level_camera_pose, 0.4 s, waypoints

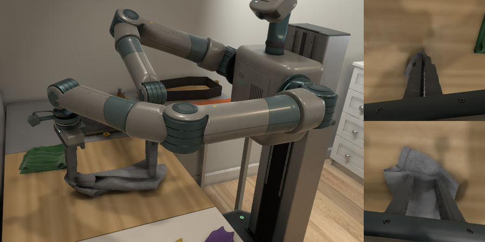R -69 625 971, 0 100 0, 28 0 -96, 44. L -295 587 865, -3 100 9, -56 -9 83, 4. Base. Camera 1423, 2 42 91, 100 -6 0
R483656493500600500528500404044 L426647466497600509444491583004 B500500500

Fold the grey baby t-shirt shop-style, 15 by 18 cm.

R483654493500600500528500404044 L426647466497600508445491583000
